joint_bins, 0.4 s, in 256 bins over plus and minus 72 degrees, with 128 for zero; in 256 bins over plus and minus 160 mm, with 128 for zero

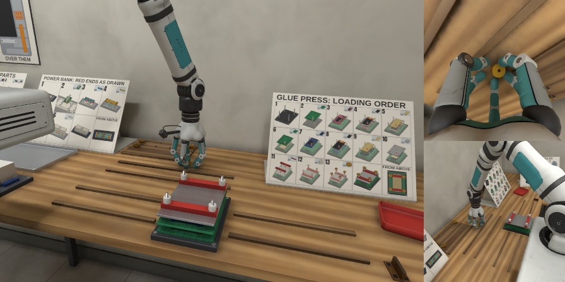R joints 27 52 97 0 32 -22, 547 -249 17, 0 0 -100, 99 -10 0, 36, tips 0 -26 147, 25 -8 147, 15 22 147, -15 21 146, -25 -8 146. Torso joints 737. Base. Camera -199 -474 361, 93 19 -32, 21 -98 4

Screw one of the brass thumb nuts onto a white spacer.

128 128 128 128 128 128 58 128 128 128 128 128 128 128 128 128 128 128 128 128 128 128 128 128 128 128
